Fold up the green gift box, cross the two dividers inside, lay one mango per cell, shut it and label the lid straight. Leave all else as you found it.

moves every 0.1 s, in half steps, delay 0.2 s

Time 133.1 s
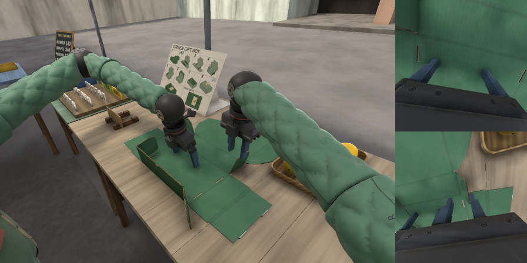C533 R522609390495600506565508425037e553568265 L483628407513598512566500425104e379557478

R458532546522500521491
R468544534528500524500
R477552524528500524490
R482544517526500522500
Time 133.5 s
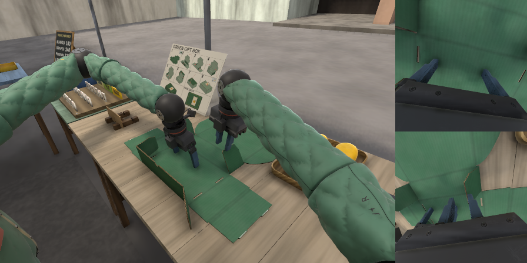C533 R514613400484597518564525427027e553576269 L483628407513598511566500425104e379557478

R485540511523500519500
R493526507514500513500
R498508502503500505508
R503488496487500502500e500486518
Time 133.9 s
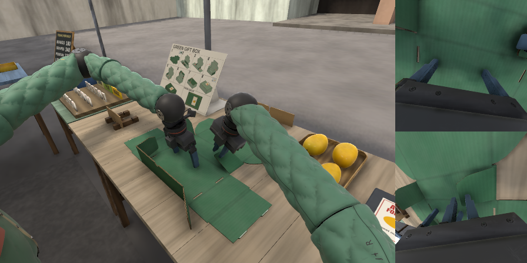C533 R511622403471590532559543432020e553587263 L483628407513599511566500425104e378557478

R508474489475498503500e501470537
R513470486466498505500e499466547 Le508520500
R514476482464496505500
R516478483466496505500
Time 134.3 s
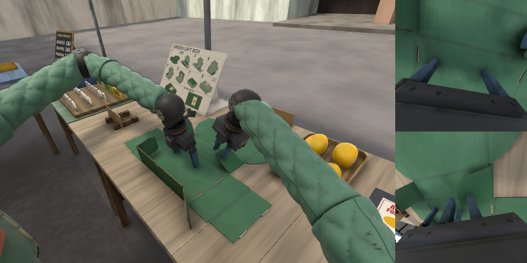C533 R513619401470593521559536428028e553583266 L483628407513598511566500425104e378557478

R517492477466494505500
R519494477466494505500
R521498476466492507496
R523502478465492509500e495492544
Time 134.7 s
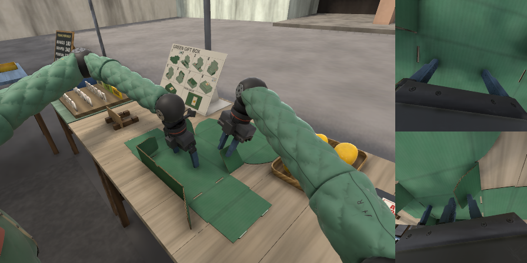C533 R517616396465593494561518423028e553577275 L483628407513599511566500425104e379557478

R527508477465492511494e494480542 Le508520500
R527510477467492510500e493468535
R525510477471492510500e492470537
R515502485482494507500e494480529
